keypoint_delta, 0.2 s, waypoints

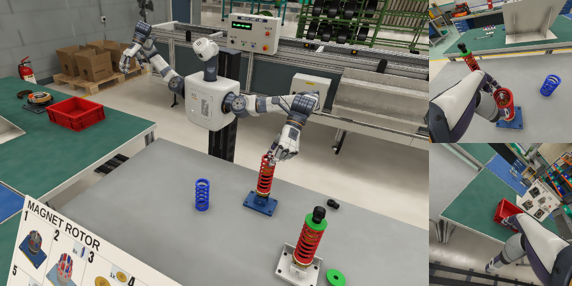R -425 464 1428, 0 100 0, -60 0 -80, 96, tips 15 -12 123, 21 106 124, 4 106 125, -13 107 122, -28 104 102. L 222 550 753, -44 90 4, 10 0 100, 31, tips 15 -15 124, 15 -77 125, 6 -45 62, -10 -43 56, -22 -42 51. Base. Camera 783, 2 55 84, 100 -4 0

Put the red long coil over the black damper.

R500500501 L500501505499501480502499510t502483498i502518496m500501501r500501500l500500500 B500500500
